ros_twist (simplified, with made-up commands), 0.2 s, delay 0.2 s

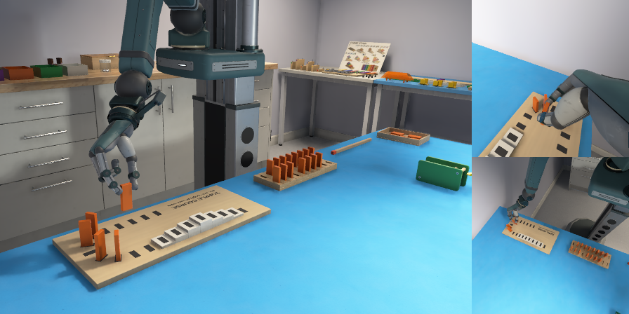R 541 486 128, -6 53 -85, 99 13 1, 10, tips 15 28 125, 15 62 126, 7 44 68. Base. Camera 852 1179 433, -62 -72 -31, -76 65 2

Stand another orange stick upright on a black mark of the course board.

twist: {linear: {x: 0.125, y: 0.009, z: 0.002}, angular: {x: 0.00, y: 0.01, z: -0.09}}
gripper: {position: 0.000}
thumb: {thumb_x: 0.000, thumb_y: 0.000, thumb_z: 0.000}
index: {index_x: 0.000, index_y: 0.000, index_z: 0.000}
middle: {middle_x: 0.000, middle_y: 0.000, middle_z: 0.000}
cmd_vel: {linear: {x: 0.000, y: 0.000}, angular: {z: 0.00}}
